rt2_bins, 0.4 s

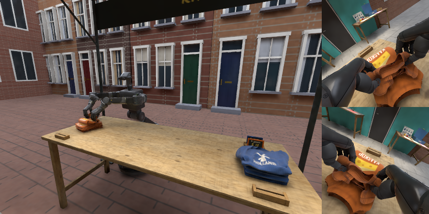R 595 -48 98, 3 27 -96, 100 8 5, 3, tips 17 41 123, 21 59 126, 4 59 126, -13 51 122, -27 53 109. L 600 68 99, 0 -27 -96, -99 16 -5, 6, tips 17 -40 122, 22 -62 126, 4 -61 125, -12 -57 122, -28 -58 110. Base. Camera 1349 1440 545, -79 -58 -22, -59 81 0

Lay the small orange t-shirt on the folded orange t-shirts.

0 125 128 143 128 128 128 255 128 128 128 128 128 128 128 128 128 128 128 128 128 128 128 125 128 143 128 128 128 255 128 128 128 128 128 128 128 128 128 128 128 128 128 128 128 128 128 128
